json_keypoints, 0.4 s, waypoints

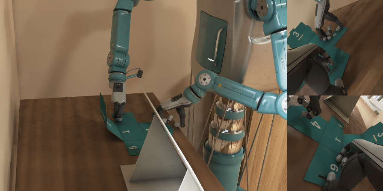R 466 -2 -2, 0 1 -100, 32 95 1, 20, tips 17 22 106, 17 71 107, 6 44 75. L 321 109 5, 7 -2 -100, -94 33 -7, 26, tips 16 -18 106, 16 -75 107, 6 -44 74. Base. Camera 830 1206 633, -32 -86 -39, -94 33 5
{"right": {"points": [466.0, -2.9, 117.6, 459.8, -20.5, -2.6, 472.7, 17.4, -2.2], "thumb": [16.9, 22.5, 106.4], "index": [16.7, 71.3, 107.4], "middle": [6.2, 43.7, 74.7]}, "left": {"points": [313.0, 110.6, 124.9, 299.1, 116.1, 3.7, 342.6, 100.9, 6.8], "thumb": [15.8, -18.2, 106.5], "index": [16.3, -75.3, 107.1], "middle": [6.1, -43.5, 74.3]}, "base": [0.0, 0.0, 0.000]}

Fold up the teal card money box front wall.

{"right": {"points": [465.3, -4.7, 111.1, 458.2, -25.4, -8.9, 472.4, 16.4, -8.8], "thumb": [15.9, 20.5, 107.4], "index": [15.7, 75.4, 110.4], "middle": [5.7, 42.9, 74.8]}, "left": {"points": [312.5, 108.8, 119.8, 299.6, 114.3, -1.6, 342.7, 99.1, 1.8], "thumb": [15.8, -18.2, 106.4], "index": [16.1, -75.4, 107.0], "middle": [6.2, -43.8, 73.9]}, "base": [-0.2, 0.4, 0.000]}
